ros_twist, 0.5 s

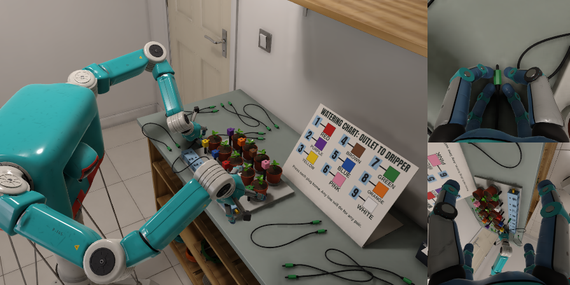R 603 -139 249, 25 60 -76, -96 24 -12, 126, tips 0 -73 123, 72 0 123, 0 72 123, -72 0 123. L 433 453 18, 29 63 -72, 85 18 50, 22, tips 0 19 123, 19 0 123, 0 -16 122, -17 0 122. Base. Camera 603 -938 1003, -6 81 -59, 100 8 0

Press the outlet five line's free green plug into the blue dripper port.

right_twist: {linear: {x: 0.000, y: 0.000, z: 0.000}, angular: {x: 0.00, y: 0.00, z: 0.00}}
right_gripper: {position: 0.126}
right_thumb: {thumb_x: 0.000, thumb_y: 0.000, thumb_z: 0.000}
right_index: {index_x: 0.000, index_y: 0.000, index_z: 0.000}
right_middle: {middle_x: 0.000, middle_y: 0.000, middle_z: 0.000}
right_ring: {ring_x: 0.000, ring_y: 0.000, ring_z: 0.000}
left_twist: {linear: {x: 0.000, y: 0.002, z: 0.002}, angular: {x: 0.01, y: 0.01, z: 0.00}}
left_gripper: {position: 0.025}
left_thumb: {thumb_x: 0.000, thumb_y: 0.000, thumb_z: 0.000}
left_index: {index_x: 0.000, index_y: 0.000, index_z: 0.000}
left_middle: {middle_x: 0.000, middle_y: 0.000, middle_z: 0.000}
left_ring: {ring_x: -0.002, ring_y: 0.000, ring_z: -0.001}
cmd_vel: {linear: {x: 0.000, y: 0.000}, angular: {z: 0.000}}
